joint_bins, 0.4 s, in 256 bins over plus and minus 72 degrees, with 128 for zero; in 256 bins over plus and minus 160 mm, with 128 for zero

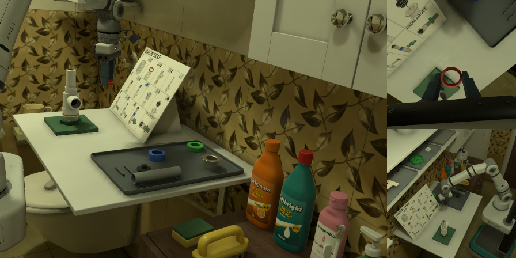R joints -47 25 91 0 64 78, 435 406 208, 0 0 -100, -51 -86 0, 39. Torso joints 549. Base. Camera 158 -966 525, 38 87 -31, 93 -37 9

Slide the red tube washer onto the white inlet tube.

113 134 110 128 140 143 67 128 128 128 128
